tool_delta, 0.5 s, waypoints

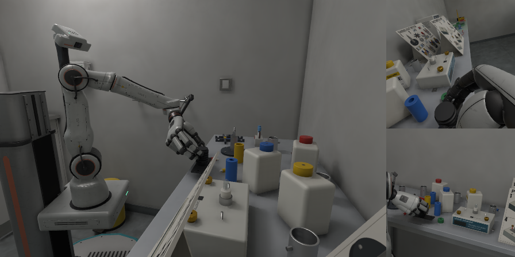R 27 275 768, 69 65 -32, -43 0 -90, 42, tips 20 33 177, 34 97 178, 8 96 177, -14 57 85, -30 57 77. Base. Camera 1224, 0 23 97, 100 0 0

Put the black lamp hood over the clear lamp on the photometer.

R585544466500500500485t503526493i498486496m500489496r499502495l499502495 B500500500
